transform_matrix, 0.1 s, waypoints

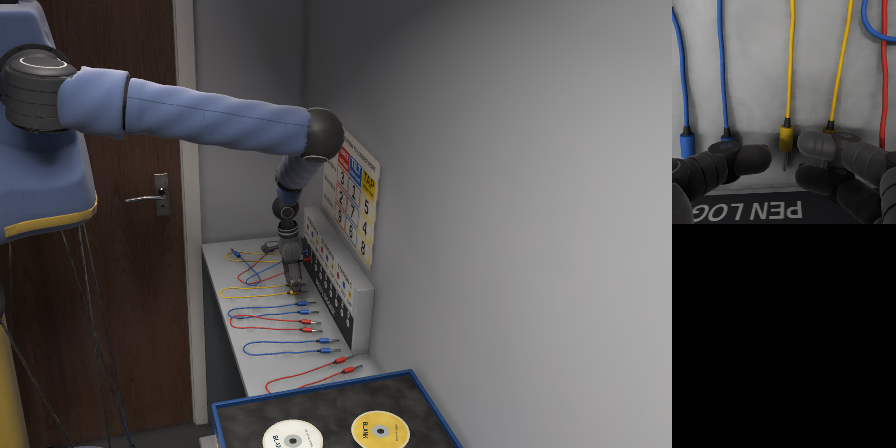R 727 -79 35, 12 -6 -99, 32 95 -2, 20, tips 0 -22 159, 15 20 160, -15 21 160. Base. Camera -64 -1661 1144, 45 77 -45, 88 -48 6
matrix: -0.940 0.318 0.120 0.727 0.313 0.948 -0.057 -0.079 -0.132 -0.016 -0.991 0.035; gripper: 0.020; thumb: 0.000 -0.022 0.159; index: 0.015 0.020 0.160; middle: -0.015 0.021 0.160
base: 0.000 0.000 0.000

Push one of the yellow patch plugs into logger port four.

matrix: -0.929 0.347 0.130 0.725 0.341 0.938 -0.062 -0.080 -0.144 -0.014 -0.990 0.003; middle: -0.015 0.020 0.160
base: 0.000 0.000 0.001
